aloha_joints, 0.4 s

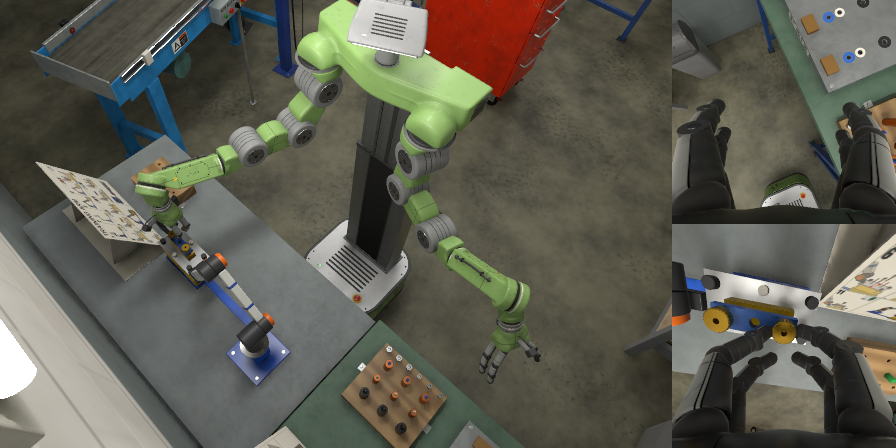R joints 13 31 51 20 135 127 -160, 633 -319 189, 0 0 -100, 21 -98 0, 23, tips 18 -19 147, 18 20 147, -18 16 147, -18 -16 147. L joints 70 -6 73 56 37 -113 121, 269 719 261, 17 47 -87, 91 -42 -5, 126, tips 18 74 147, 18 -74 147, -18 -74 147, -18 74 147. Torso joints 760. Base. Camera 845 541 1505, -39 -32 -86, -68 73 4
[1.226, -0.107, 1.274, 0.970, 0.646, -1.970, 2.119, 1.00, 0.018, 0.074, 0.147, 0.018, -0.074, 0.147, -0.018, -0.074, 0.147, -0.018, 0.074, 0.147, 0.220, 0.541, 0.884, 0.354, 2.353, 2.222, -2.796, 0.18, 0.018, -0.019, 0.147, 0.018, 0.020, 0.147, -0.018, 0.016, 0.147, -0.018, -0.016, 0.147, 0.760, 0.000, 0.000, 0.000]

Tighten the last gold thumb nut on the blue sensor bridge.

[1.227, -0.106, 1.270, 0.974, 0.648, -1.972, 2.119, 1.00, 0.018, 0.074, 0.147, 0.018, -0.074, 0.147, -0.018, -0.074, 0.147, -0.018, 0.074, 0.147, 0.216, 0.540, 0.884, 0.356, 2.347, 2.228, -2.692, 0.06, 0.018, -0.006, 0.141, 0.018, 0.001, 0.138, -0.018, 0.000, 0.139, -0.018, 0.000, 0.139, 0.760, 0.000, 0.000, 0.000]
